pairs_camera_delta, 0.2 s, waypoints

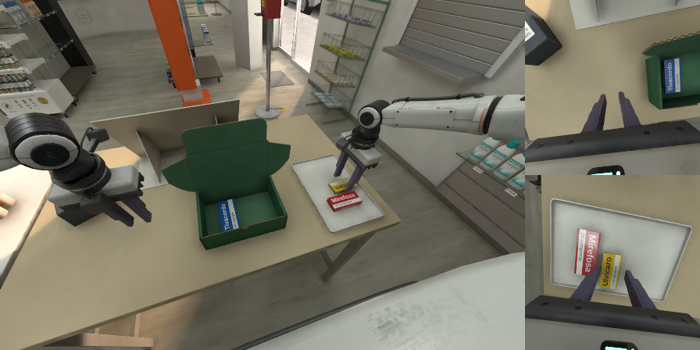R 288 19 685, 0 67 74, -33 -70 63, 58. L -305 106 472, -3 59 81, 96 -21 19, 30. Base. Head -17 48. Camera 1359, 0 -67 -74

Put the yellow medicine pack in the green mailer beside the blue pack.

R: position x=+0 y=+3 z=+3 | L: position x=+0 y=+0 z=+0 | head pan=+0.1 tilt=-0.1
